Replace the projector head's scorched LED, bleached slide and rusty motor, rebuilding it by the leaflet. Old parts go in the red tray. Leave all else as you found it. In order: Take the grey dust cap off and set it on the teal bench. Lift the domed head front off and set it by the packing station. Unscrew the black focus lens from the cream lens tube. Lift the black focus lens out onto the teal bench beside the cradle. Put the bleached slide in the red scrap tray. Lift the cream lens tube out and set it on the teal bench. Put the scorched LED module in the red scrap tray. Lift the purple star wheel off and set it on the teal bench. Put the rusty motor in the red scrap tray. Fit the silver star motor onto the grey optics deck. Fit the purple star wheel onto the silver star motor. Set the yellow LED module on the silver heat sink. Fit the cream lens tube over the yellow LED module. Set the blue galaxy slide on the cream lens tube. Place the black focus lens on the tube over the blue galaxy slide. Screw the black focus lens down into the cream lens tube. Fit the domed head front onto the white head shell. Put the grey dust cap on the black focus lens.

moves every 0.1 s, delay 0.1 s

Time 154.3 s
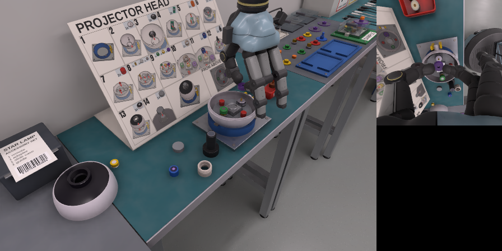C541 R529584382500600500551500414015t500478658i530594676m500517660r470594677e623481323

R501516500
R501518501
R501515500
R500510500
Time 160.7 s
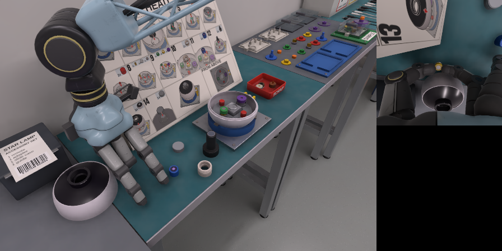C541 R454607343500600500577500436011t500480658i530620661m500514660r470619661e562495346

R500493500t500505498i500492506m500494498r500492506
R503486500i500492506m500493497r500492506
R514476502500501500500i500492505r500492505e518485495
R527470504500503500500t500506497i500492505m500492496r500492505e531481492
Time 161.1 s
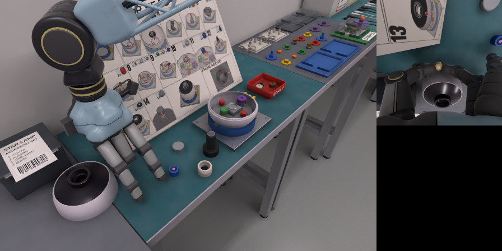C541 R456602344500600500576500435011t500481658i530611668m500515660r470610668e565491345

R540470508500505500500i500492505r500492505e542478489
R547475510500507500500i500492505r500492505e547479486
R552480514500507500500i500492504r500492505e550482484
R553484516499507500500e549486483
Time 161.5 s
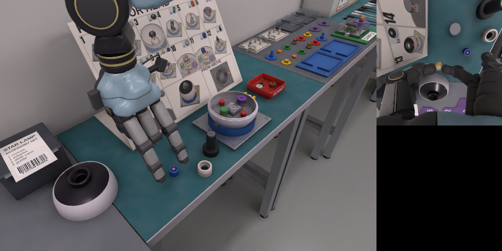C541 R474591348499600501571501429011t500481658i530601674m500515660r470601674e584483339

R553486519499507499500e547488483
R552489521499507499500i500496501r500499500e544491482
R551491523500507499500e542493482
R550492525500508500500e538496482
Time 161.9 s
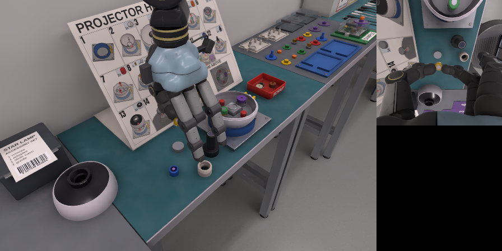C541 R496586357500600500563500422011t500481658i530595676m500515660r470598675e603479332

R549493529500508500500r500498501e535497483
R547495531500507499500e531499484
R543497532500506499500e524502488
R537499530500506499500e520504491
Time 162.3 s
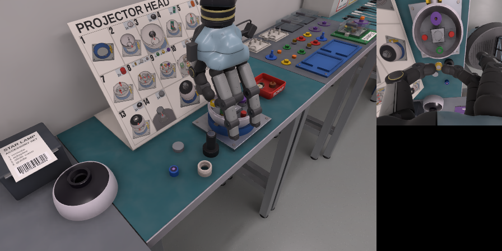C541 R515584370500600500555500417011t500481658i530594676m500515660r470596676e617479326

R526502523500505500500
R515505515500503500500
R505505507
R501502502
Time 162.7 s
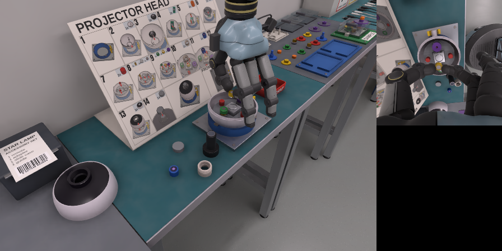C541 R523585377499600499551500414011t500481658i530594676m500515660r470596676e620481324

hold
hold
R501505500
R501512499
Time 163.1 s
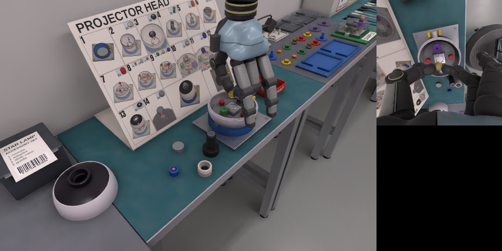C541 R523586377500600500551500414011t500481658i530594676m500515660r470596676e620481325

R502517499
R501518499
R501514500501500500500e500508503
R500509500e500506502
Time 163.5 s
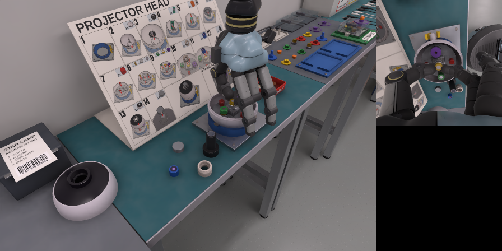C541 R523593377500600500551500414011t500481658i530594676m500515660r470596676e620484326

Re500503501
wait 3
Rt500503499m500496499
Rt500501500m500499500
Rt500499500m500501500
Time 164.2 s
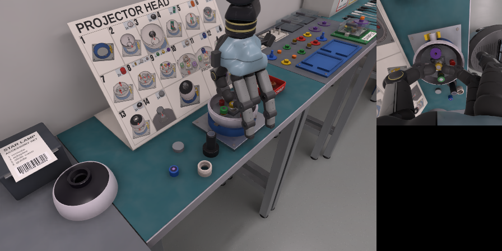C541 R523594377500600501551501414011t500481658i530594676m500515660r470596676e620484326

hold
Rt500498500m500502500
Rt500498500i500502499m500503500r500502499
Rt500495500m500505500
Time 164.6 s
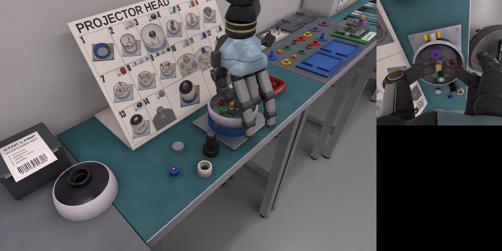C541 R523594377500600501551501414013t500480658i530594676m500516660r470596676e620484326

Rt500497500i500510495r500509495
Ri500515492r500517490
Rt500501500i500521488r500520487
Rt500501500i500516490r500516489
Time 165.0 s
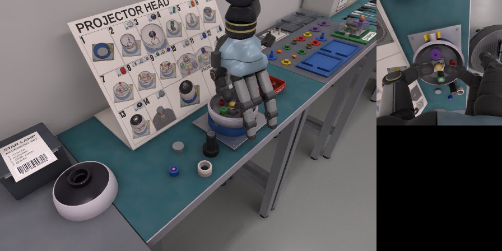C541 R523594377500600501551501414020t500477658i530605670m500520660r470607670e620484326

Ri500512492r500513490
Ri500509493r500509493
hold
R500496499t500496500i500504496m500503500
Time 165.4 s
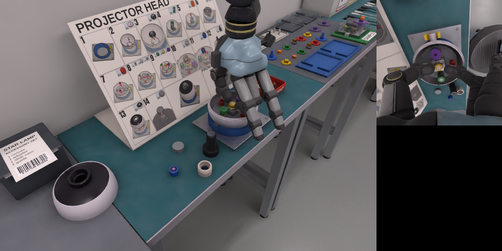C541 R523594377500600501551501414020t500477658i530622660m500520660r470623658e620484326

R499490499t500494500m500506500r500501499
R495486491
R489485478e498487495
R482489463e495486496
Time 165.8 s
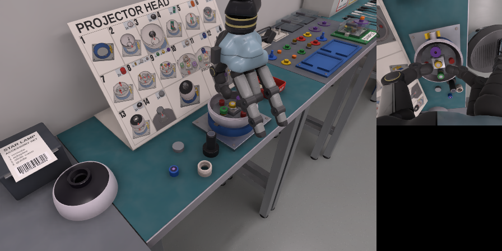C541 R522590374500600501551501414030t500473658i530624657m500525660r470624657e620481325

R477494453e491486498
R473500449e487488501
R472505447499500500500e484491504
R475512450e482495507
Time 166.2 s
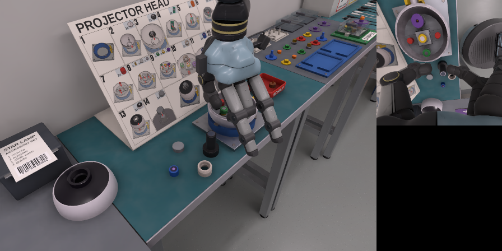C541 R513588355500600501551501414031t500472658i530624657m500526660r470625657e615475324

R478519456e481501510
R483522467e483506512
R490520481e489509510
R497514493e496508506
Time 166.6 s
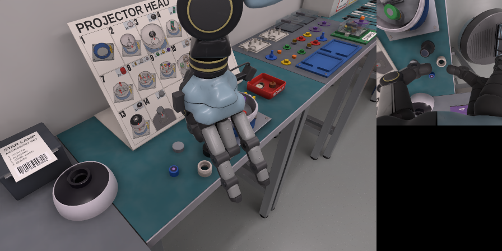C541 R505596339500600501551500414031t500472658i530624657m500526660r470625657e608476328

Re499506503
R500501500
hold
hold
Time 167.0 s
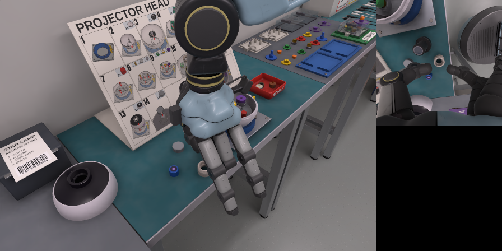C541 R504598338500600500551500414031t500472658i530624657m500526660r470625657e608477329

R500504500
R500508499
R500512499
R500514499500501500500
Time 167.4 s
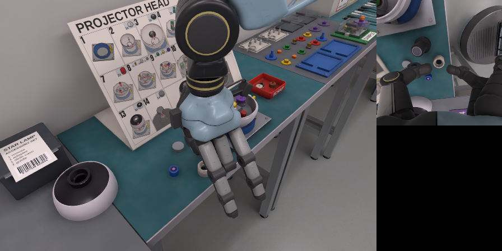C541 R504601338500600500551500414031t500472658i530624657m500526660r470625657e607479330

R500512499
R500509500t500504500m500498500
Rt500507500m500495500
R500501500
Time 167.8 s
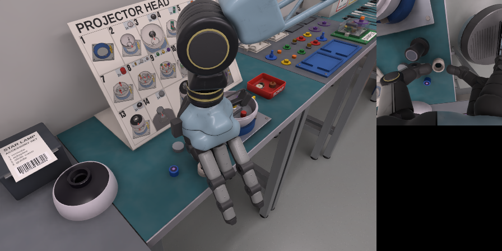C541 R504605338500600500550500413027t500474658i530624657m500525660r470625657e606481331

Rt500504500m500495500
R500500500500499500500t500498500m500499500
R500500500t500500498i500498502m500494497r500498502
Rt500501498i500497503r500496504
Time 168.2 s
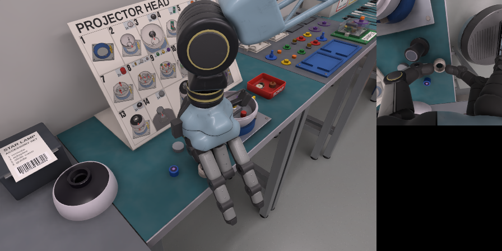C541 R504605338500600500551500414023t500476658i530624657m500522660r470625657e606480331

Ri500496503m500495498r500495505
Rt500503499i500495504r500497503
Rt500504499i500495504m500495499
Rr500499501
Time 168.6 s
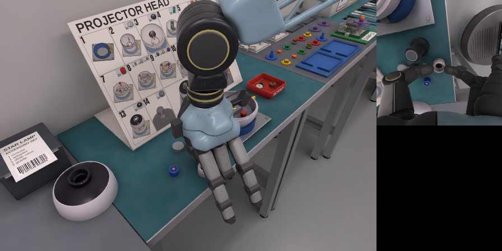C541 R504605338500600500551500414021t500476658i530619661m500521659r470620661e606480331

R500499500t500505498i500496503m500493498e502503500
R500494500t500506498i500496503m500492497r500499501
R500487501t500506497m500491496
R502474504t500507497i500497502m500490496r500498501e507485490
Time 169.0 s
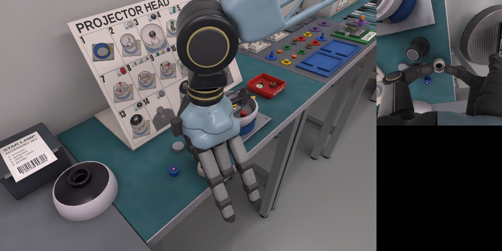C541 R504602338500600500551500414021t500476658i530615665m500521660r470619662e607480330

R505463510e512482485
R511458520t500508497i500498502m500488495r500499501e516481482
R515460530t500509496i500498502m500487494r500495503e518486483
R519467538e518493487
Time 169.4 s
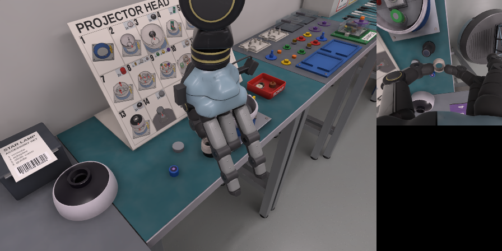C541 R508587345500600500551500414021t500477658i530613666m500521660r470617663e613472324

R522474543t500510495i500497502m500485493r500497502e517499490
R524481547m500484492r500496503e514503493
R524487548e511507497
R522494545t500511494i500497501m500483491r500495503e508510501
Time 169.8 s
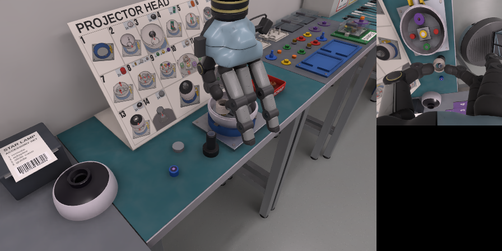C541 R517578364500600499551500414021t500477658i530610668m500521661r470611668e619474321

R520501540e505511503
R514507527t500512493i500497502m500482490r500497501e502510504
R507510514
R502508504t500513493i500498502m500480489r500498501
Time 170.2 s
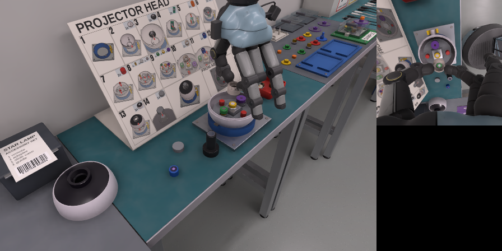C541 R523580376500600499551500414021t500477658i530607670m500521660r470607670e621478322

hold
R500500500t500514492i500497501m500479488r500498502
hold
R500501500t500515492i500498501m500477488r500497502
R499505500
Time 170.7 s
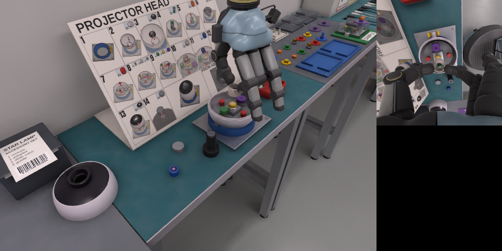C541 R523581376500600500551500414021t500477658i530604672m500521660r470605671e621478323

R499511500t500516491i500498501m500476486r500497501
R499517501
R500519501t500516490i500497502m500475485r500498501
R500515501e500509505
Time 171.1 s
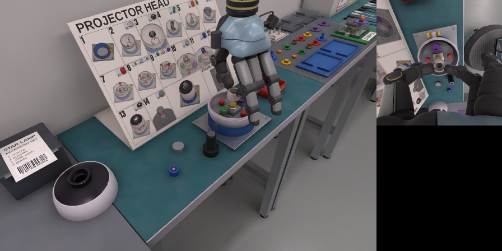C541 R523586377500600500551500414020t500477659i530602673m500521661r470602673e620481324

R500510500t500517490i500497501m500473484r500497502e502508503
R500508500
R500507500t500518489i500497501m500472483r500497502
hold
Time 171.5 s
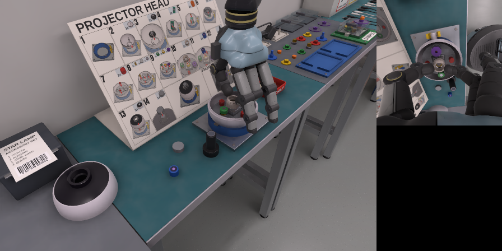C541 R523590377500600500551500414020t500477659i530598674m500521661r470599674e620483326

Rt500519488i500498501m500471482r500497501
hold
Ri500498501m500470481r500498501
R500502499
R500505499
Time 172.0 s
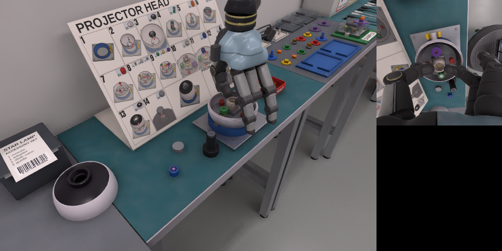C541 R523591377500600500551500414020t500477659i530596675m500521661r470596676e620483326

R500508499500501500500
R500511499
R500514499i500499501r500499500
R500514499
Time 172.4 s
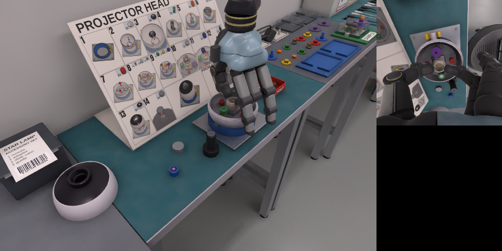C541 R523591377500600501550501413021t500476658i530596675m500521660r470596676e620483326

hold
hold
R500508500
R500504500500500500500
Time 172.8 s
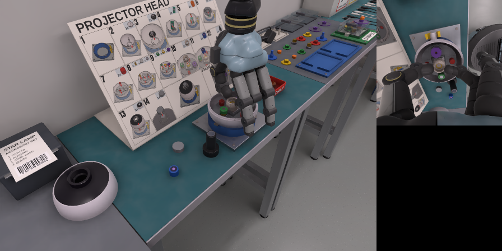C541 R523591377500600501550501413021t500476657i530595676m500521659r470595676e620483326

R500500500e502501499
R500496500e502500499
hold
hold
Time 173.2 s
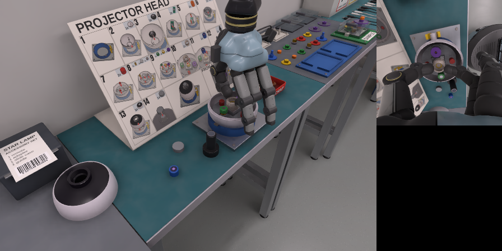C541 R523591377500600501550501413020t500476659i530595676m500520660r470595676e621483325

hold
Rt500515491m500477486
R500500500t500505497m500491496
Rt500499500m500500501
Rm500501500
Rt500499500
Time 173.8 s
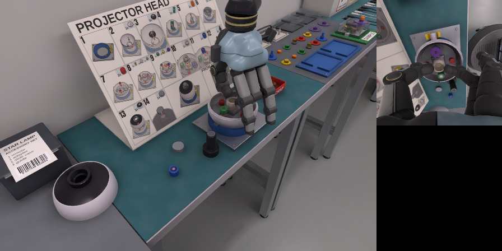C541 R523591377500600501550501413021t500476659i530595676m500520661r470595676e620483325

hold
R499495499t500499500i500510495m500502500r500510495
R497490496i500517491m500501500r500517491
R489490488t500500499i500520488r500517490
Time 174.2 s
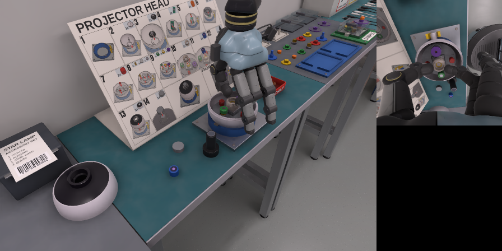C541 R523589376500600501550501413023t500475659i530603673m500522661r470603672e620482325

R480494478i500516489r500516489e491493502
R470499469i500513490m500500499r500514489e485495506
R465503463t500501500i500510492r500511492e479494508
R462508460r500507495e474496511
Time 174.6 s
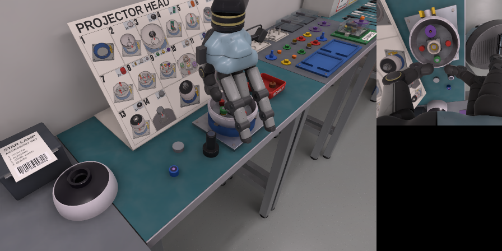C541 R512588365500600501550501413023t500476658i530621660m500522660r470621660e615479327

R462511460i500504497r500504497e473497512
R462513460e471501514
R463513461i500501499e469502514
R466515463e469505514
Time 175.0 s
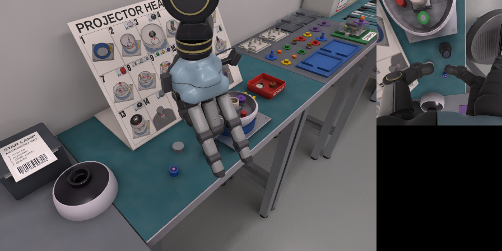C541 R499592350500600501550501413022t500476658i530625657m500522660r470625657e606478330

R470516468499500500500e471506513
R479515478e478507511
R488511487
R496506495
